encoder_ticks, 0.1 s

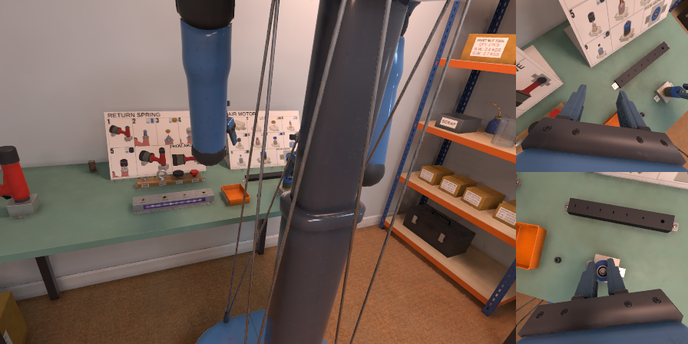R joints 5 -19 113 15 -70 147, 412 -194 96, 43 20 -88, 42 -91 0, 21. L joints -13 11 100 16 -85 150, 565 42 201, 35 -36 -87, -71 -71 0, 56. Torso joints 779. Base. Camera -538 319 603, 84 -33 -43, -33 -94 8
2110,1832,3333,2214,1256,3725,21,1899,2177,3183,2225,1077,3758,56,779,0,0,2048

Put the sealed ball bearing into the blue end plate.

2110,1833,3327,2215,1260,3724,0,1899,2178,3183,2225,1077,3758,56,779,0,0,2048
